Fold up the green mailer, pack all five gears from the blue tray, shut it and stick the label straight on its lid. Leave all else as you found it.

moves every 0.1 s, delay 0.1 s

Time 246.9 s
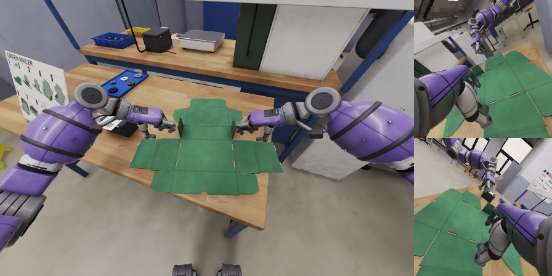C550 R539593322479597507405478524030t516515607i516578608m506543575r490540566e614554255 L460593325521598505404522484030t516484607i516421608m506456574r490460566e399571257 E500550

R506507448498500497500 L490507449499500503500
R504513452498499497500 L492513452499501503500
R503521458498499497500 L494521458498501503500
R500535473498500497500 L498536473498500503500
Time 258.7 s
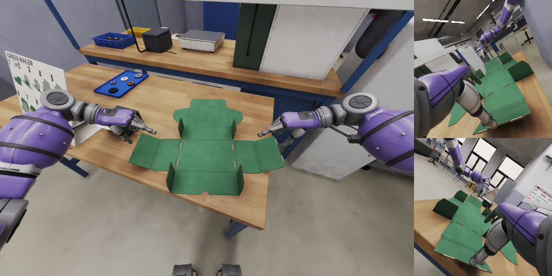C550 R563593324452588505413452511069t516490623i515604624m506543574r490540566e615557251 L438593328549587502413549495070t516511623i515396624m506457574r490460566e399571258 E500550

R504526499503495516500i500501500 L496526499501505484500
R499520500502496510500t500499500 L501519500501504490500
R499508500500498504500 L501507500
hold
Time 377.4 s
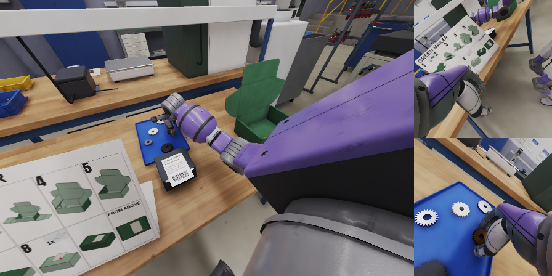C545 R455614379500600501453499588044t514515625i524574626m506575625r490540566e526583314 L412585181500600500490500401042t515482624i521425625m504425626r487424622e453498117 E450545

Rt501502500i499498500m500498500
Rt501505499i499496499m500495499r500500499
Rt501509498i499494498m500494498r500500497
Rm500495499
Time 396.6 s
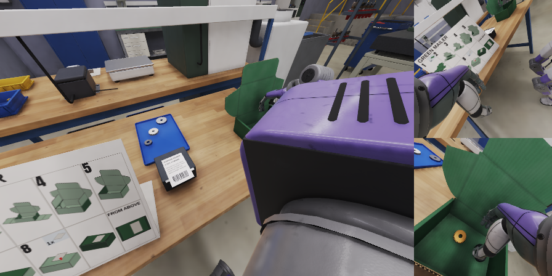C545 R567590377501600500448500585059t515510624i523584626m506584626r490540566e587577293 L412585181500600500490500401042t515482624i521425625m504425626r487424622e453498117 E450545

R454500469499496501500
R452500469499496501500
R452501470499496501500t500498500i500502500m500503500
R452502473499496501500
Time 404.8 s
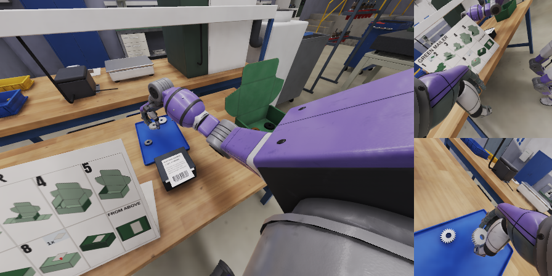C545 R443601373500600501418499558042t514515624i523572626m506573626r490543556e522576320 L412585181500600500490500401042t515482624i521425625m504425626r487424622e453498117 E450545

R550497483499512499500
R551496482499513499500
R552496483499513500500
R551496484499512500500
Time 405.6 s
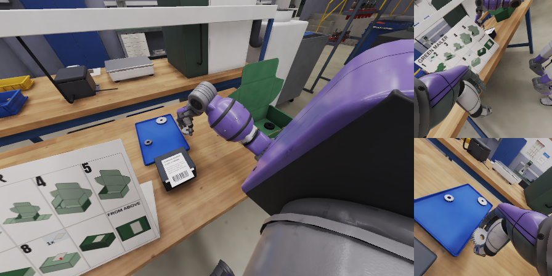C545 R486597359499600500443499582042t514515624i524572626m506573626r490543556e559584309 L412585181500600500490500401042t515482624i521425625m504425626r487424622e453498117 E450545

R553493488499511499500
R553493489500511499500
R554493492500510499500
R554493496499508499500
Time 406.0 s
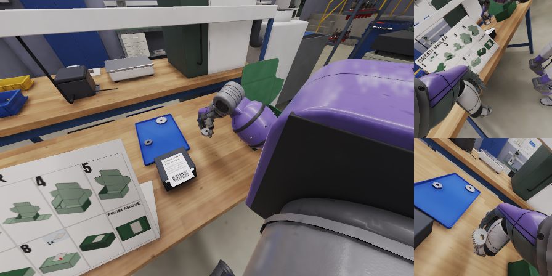C545 R506594355500600501455499589042t514515624i524572626m506573626r490543556e573585298 L412585181500600500490500401042t515482624i521425625m504425626r487424622e453498117 E450545

R554492503499506499500
R554492508499504500500
R552493513
R552494517500499499500
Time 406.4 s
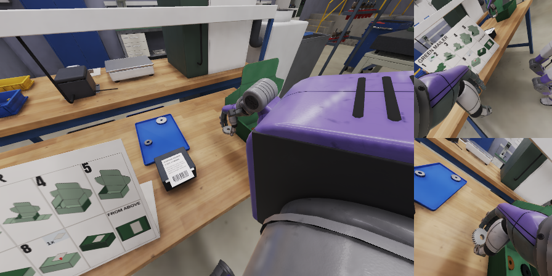C545 R531590358499600500462500592042t514515624i524572626m506573626r490543556e582584290 L412585181500600500490500401042t515482624i521425625m504425626r487424622e453498117 E450545

R551496519500495499500
R550497520500492499500
R545498519500488500500e509492500
R540499516500485500500
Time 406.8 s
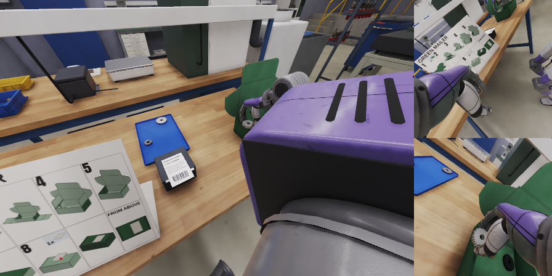C545 R549589365500600500454500589042t514515624i524572626m506573626r490543556e587580288 L412585181500600500490500401042t515482624i521425625m504425626r487424622e453498117 E450545

R536500514501483499500
R532500512501482499500
R526500510500481499500
R522501508500481499500
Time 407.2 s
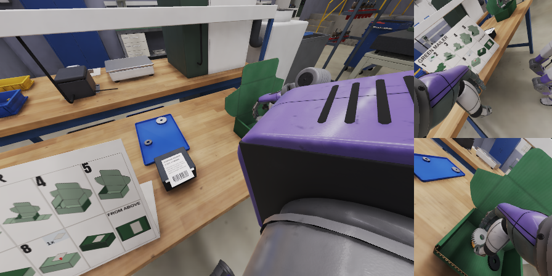C545 R564589370500600500433500574042t514515624i524572626m506573626r490543556e590575291 L412585181500600500490500401042t515482624i521425625m504425626r487424622e453498117 E450545

R517501506500481499500
R515500505500480500500
R513499504500480500500
R512500504500481500500i500498499m501492497
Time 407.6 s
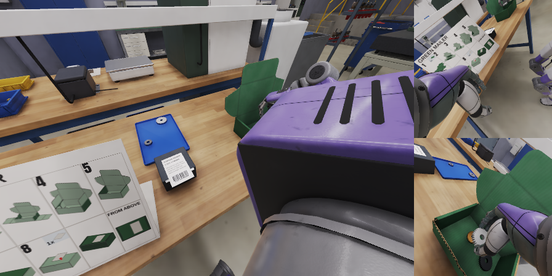C545 R572589373500600500412500548042t514515624i524572626m506573626r490543556e592568297 L412585181500600500490500401042t515482624i521425625m504425626r487424622e453498117 E450545

R512501503500481499500
R513500503500480499500
R513500504500480500500
R513500504500481500500
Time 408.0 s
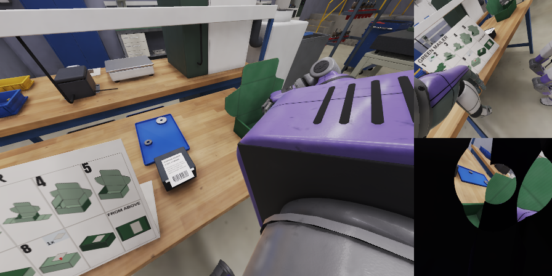C545 R577589374500600500402500521042t514515625i524572625m507573625r490543556e592561304 L412585181500600500490500401042t515482624i521425625m504425626r487424622e453498117 E450545

R512505504500482500500e500476515
R510512503500485499500e500479513
R506528502500491499500
R502542501
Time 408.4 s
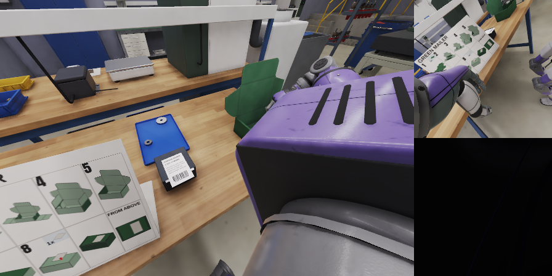C545 R581593375500600500400500501042t514515625i524572625m507573625r490543556e591554309 L412585181500600500490500401042t515482624i521425625m504425626r487424622e453498117 E450545

R501545500
R500536500
R500526500
R500517500t501511498m499493498
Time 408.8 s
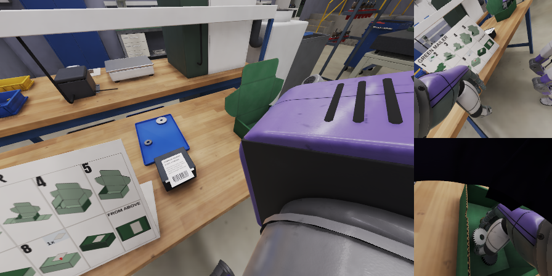C545 R581610375500600500400500500042t514515625i524572625m507573625r490543556e588558310 L412585181500600500490500401042t515482624i521425625m504425626r487424622e453498117 E450545

R500508500
hold
R500501500
hold
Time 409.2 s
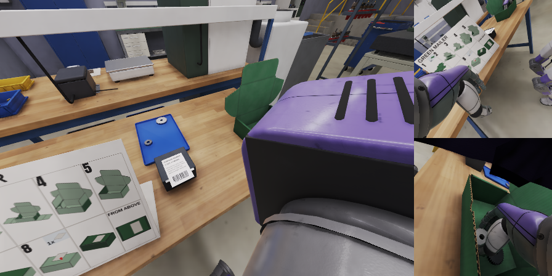C545 R581613376501600500400501500042t515516624i524572625m506573625r490543556e588559310 L412585181500600500490500401042t515482624i521425625m504425626r487424622e453498117 E450545

Rt500508500m500494499
R500502500t500503500i500499500m500498500
R500503500t500499500i500501500m500501500
Ri500502500m500501500
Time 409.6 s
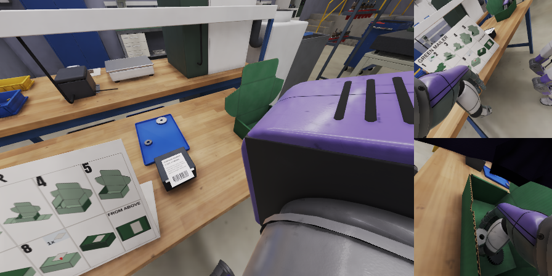C545 R581613376501600500400501500043t515515624i524573625m506574625r490543556e588559310 L412585181500600500490500401042t515482624i521425625m504425626r487424622e453498117 E450545

R500501500t500498500i500502500m500502500
R500498500t500498500i500503500m500502500
R500497500t500495500i500507500m500506500r500499502
Rt500498500r500499505
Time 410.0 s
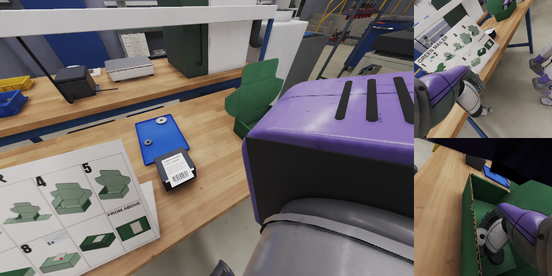C545 R581613375501600500400501500051t515512624i524577625m506578625r490543556e588559310 L412585181500600500490500401042t515482624i521425625m504425626r487424622e453498117 E450545

Rm500504500r500497506
Rt500501500i500502500r500498506
Rt500501500r500499505
R500499500
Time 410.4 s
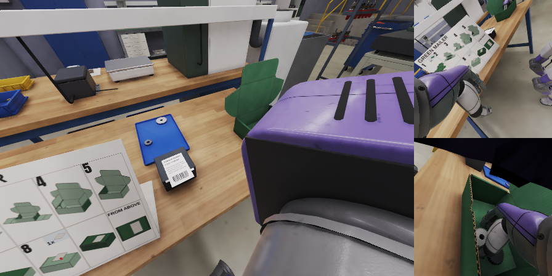C545 R581613375501600500400501500055t515511624i524581625m506581625r490540563e588559310 L412585181500600500490500401042t515482624i521425625m504425626r487424622e453498117 E450545

R500494500r500500502
R500487500
R500475500
R500464500
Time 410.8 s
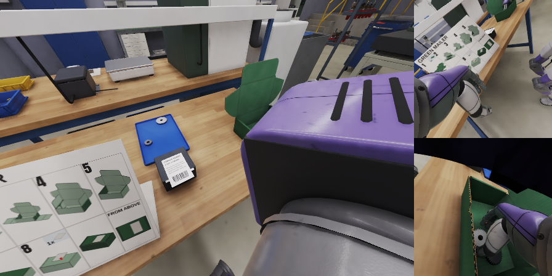C545 R581607375501600500400501500055t515511624i524582625m506581625r490540566e589557309 L412585181500600500490500401042t515482624i521425625m504425626r487424622e453498117 E450545

R499457500500501500500
R497459499500504501500
R493473498499510500500
R490490497499515500500
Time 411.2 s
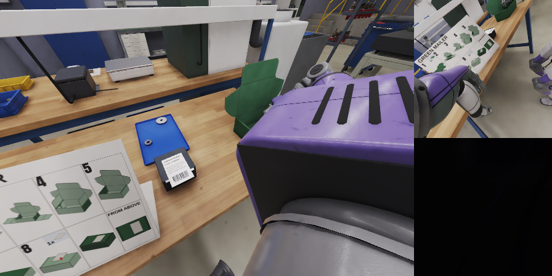C545 R580592375500600501400500504055t515511624i524582625m506581625r490540566e592555307 L412585181500600500490500401042t515482624i521425625m504425626r487424622e453498117 E450545

R488499496500518500500
R488500496500519501500
R488500496500519501500e505516481
R488499496500519501500
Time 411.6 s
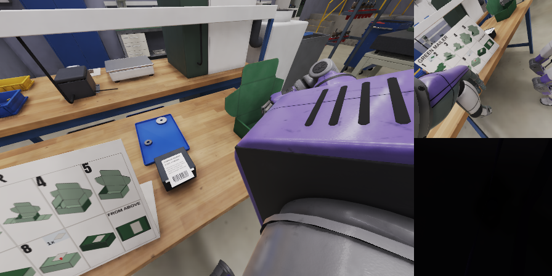C545 R575591374500600500406500533055t515511624i524582625m506581625r490540566e594563299 L412585181500600500490500401042t515482624i521425625m504425626r487424622e453498117 E450545

R487499496500519500500
R487499496500519500500
R487500496500519500500
R487500496500519501500t500503500i500497500m500497500
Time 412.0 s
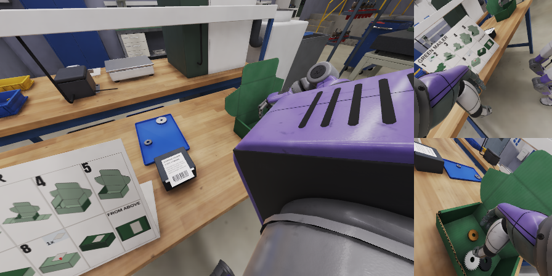C545 R569590372501600500419501558055t515511624i524582625m506581625r490540566e595568292 L412585181500600500490500401042t515482624i521425625m504425626r487424622e453498117 E450545

R484500495500519501500t500509500i500491500m500492500
R480499493500519500500t500512500i500488500m500488500
R476499490500519500500t500511500i500488500m500488500
R473499489500518500500t500510500i500495500m500495500
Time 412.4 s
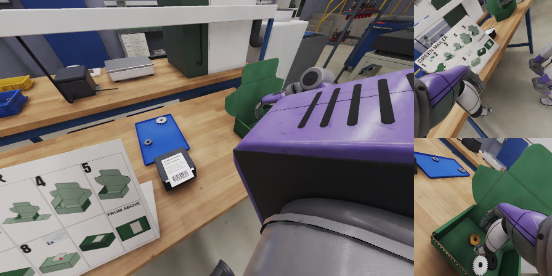C545 R563590370501600500436501576035t515521624i524571625m506571625r490540566e594573287 L412585181500600500490500401042t515482624i521425625m504425626r487424622e453498117 E450545

R469499487500518500500t500503500i500495500m500495500
R465499486500517500500t500503500
R458500482500516501500i500499500m500499500
R452501480500514501500t500507499i499497500m500497499r500500499
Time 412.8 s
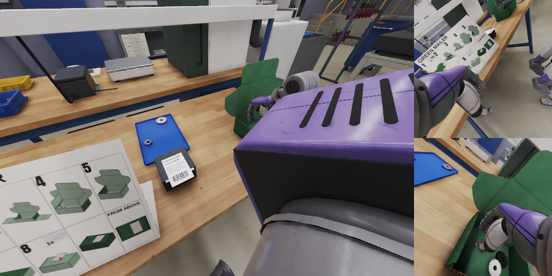C545 R549589364501600500457500591023t515527624i524565625m506565625r490540566e592576286 L412585181500600500490500401042t515482624i521425625m504425626r487424622e453498117 E450545

R449503481500511500500t500501500i499500500m500499500r500500501
R448505483500507500500t500503499i500497499m500497499r500500499
R446507487500504501500t500498500i501500500m500501500r500500501
R445507492499502501500
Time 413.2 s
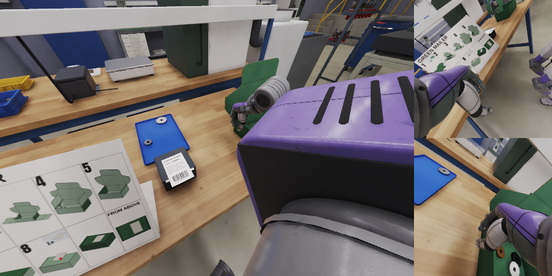C545 R527591356501600500471500596017t515531624i524563625m506563625r490540565e586577294 L412585181500600500490500401042t515482624i521425625m504425626r487424622e453498117 E450545

R447507500i500501501m500501501e473497535
R446507508500498500500e468497536
R448507515500496500500
R449507520500496501500
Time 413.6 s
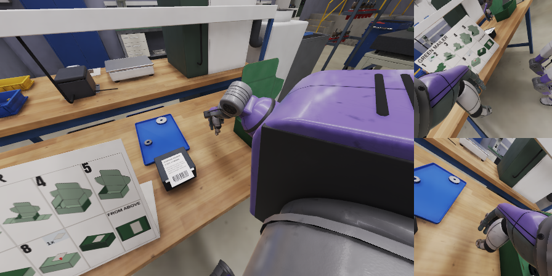C545 R504594357501600500470500595020t515529624i524564626m506564625r490540566e573576309 L412585181500600500490500401042t515482624i521425625m504425626r487424622e453498117 E450545

R451506524503495502500
R450506526506494503500
R451506526507494504500
R452506527508494504500
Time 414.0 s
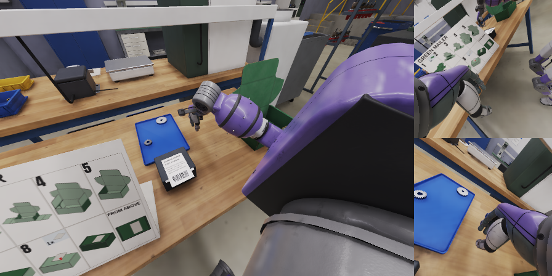C545 R481597369499600506463494593020t515529624i524564626m506564625r490540566e556577317 L412585181500600500490500401042t515482624i521425625m504425626r487424622e453498117 E450545

R452506529508494504500
R454505528508493505500
R453505529508492505500
R453505530507492505500
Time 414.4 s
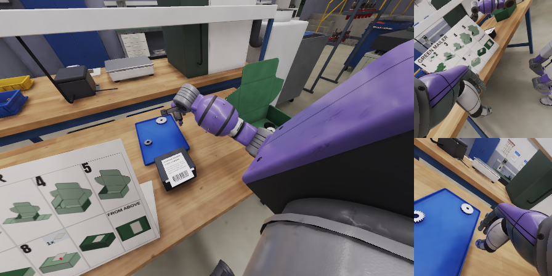C545 R463599380493599515456483588020t515529624i524564626m506564625r490540566e540578320 L412585181500600500490500401042t515482624i521425625m504425626r487424622e453498117 E450545

R455506531507493505500
R458507533507494505500
R459508535508494505500
R462509534507495505500
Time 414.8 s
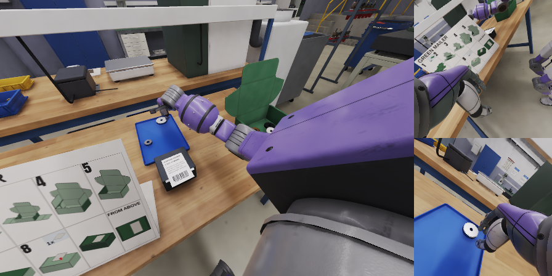C545 R442601396485596525449471581020t515529624i524564626m506564625r490540566e523574321 L412585181500600500490500401042t515482624i521425625m504425626r487424622e453498117 E450545

R477507520505497503500
R492503506
hold
hold
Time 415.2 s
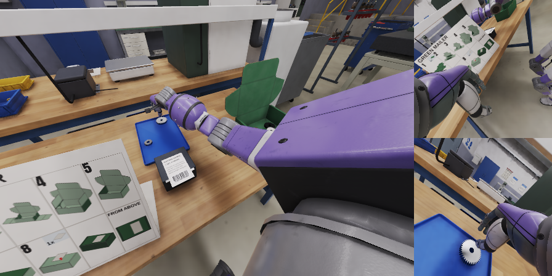C545 R436602402482594529448466578020t515529624i524564626m506564625r490540566e516571322 L412585181500600500490500401042t515482624i521425625m504425626r487424622e453498117 E450545

hold
hold
R500501501
hold
